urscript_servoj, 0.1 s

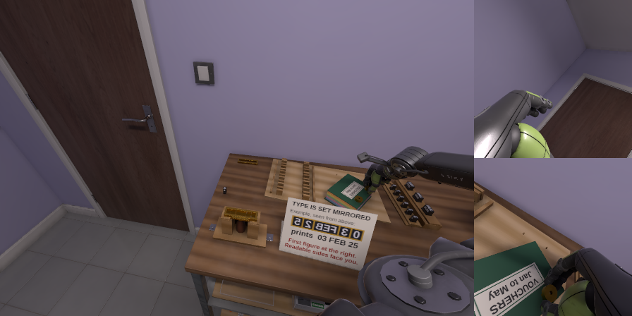R joints 59 112 -89 89 -109 35 -128, 250 -732 72, -1 1 -100, 56 -83 -1, 20, tips 14 30 124, 24 64 126, 6 65 125, -9 40 66, -21 39 59. L joints 20 37 58 140 69 -71 78, 341 377 493, 75 -65 12, -57 -73 -38, 96, tips 15 12 123, 21 -106 124, 4 -106 125, -13 -107 122, -28 -104 102. Torso joints 439. Base. Head -33 36. Camera 93 -49 574, 68 -44 -59, -54 -84 0
servoj([1.0298, 1.9548, -1.5512, 1.5523, -1.8969, 0.6030, -2.2374]) # right
rq_move(202) # right
set_thumb([0.014, 0.030, 0.124]) # right
set_index([0.024, 0.064, 0.126]) # right
set_middle([0.006, 0.065, 0.125]) # right
set_ring([-0.009, 0.040, 0.066]) # right
set_little([-0.021, 0.039, 0.059]) # right
servoj([0.3497, 0.6466, 1.0103, 2.4494, 1.2085, -1.2354, 1.3586]) # left
rq_move(0) # left
set_thumb([0.015, 0.012, 0.123]) # left
set_index([0.021, -0.106, 0.124]) # left
set_middle([0.004, -0.106, 0.125]) # left
set_ring([-0.013, -0.107, 0.122]) # left
set_little([-0.028, -0.104, 0.102]) # left
set_torso([0.439])
set_base([0.000, 0.000, 0.0000])
set_head([-0.5748, 0.6278])

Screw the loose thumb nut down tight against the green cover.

servoj([1.1150, 1.9061, -1.5581, 1.5888, -2.1056, 0.8718, -1.8317]) # right
rq_move(251) # right
set_thumb([0.017, 0.054, 0.115]) # right
set_index([0.022, 0.051, 0.121]) # right
set_middle([0.005, 0.051, 0.120]) # right
set_ring([-0.009, 0.040, 0.063]) # right
set_little([-0.021, 0.039, 0.056]) # right
servoj([0.3491, 0.6456, 1.0102, 2.4493, 1.2083, -1.2348, 1.3576]) # left
set_base([0.000, 0.000, -0.0003])
set_head([-0.5720, 0.6265])
